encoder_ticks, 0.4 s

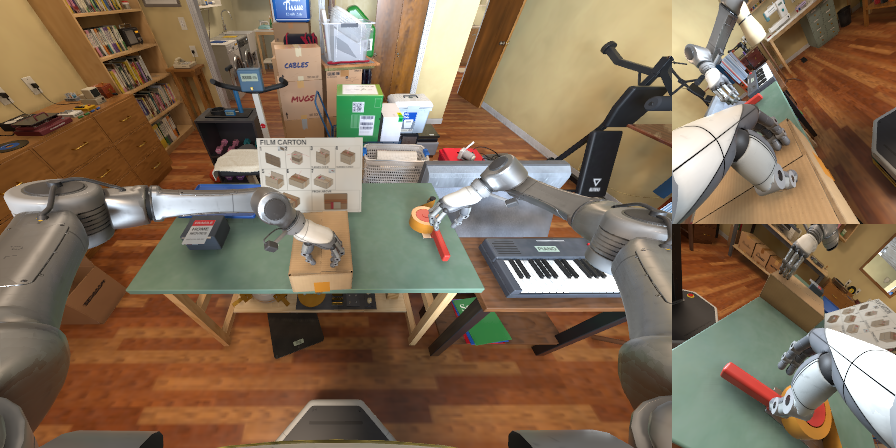R joints 59 57 -73 45 -48 76 75, 673 -380 902, 0 0 -100, -2 100 0, 45, tips 13 20 135, 25 81 136, 6 81 135, -11 82 131. L joints 69 51 -83 99 -78 40 142, 512 39 920, -1 0 -100, -4 100 0, 40, tips 14 -25 133, 25 -81 135, 6 -82 135, -11 -85 131. Torso joints 766. Base. Head 0 46. Camera 136 -2 1466, 70 0 -72, 0 -100 0
2717,2695,1212,2556,1506,2913,2900,45,13,20,135,25,81,136,6,81,135,-11,82,131,2828,2627,1100,3175,1165,2502,3662,40,14,-25,133,25,-81,135,6,-82,135,-11,-85,131,766,0,0,2048,2047,2568

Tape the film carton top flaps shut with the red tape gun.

2705,2673,1210,2526,1509,2904,2884,45,13,20,134,25,81,136,6,81,135,-11,82,131,2822,2624,1099,3170,1167,2501,3654,47,14,-20,134,25,-83,135,6,-83,135,-11,-84,131,765,0,0,2048,2047,2568
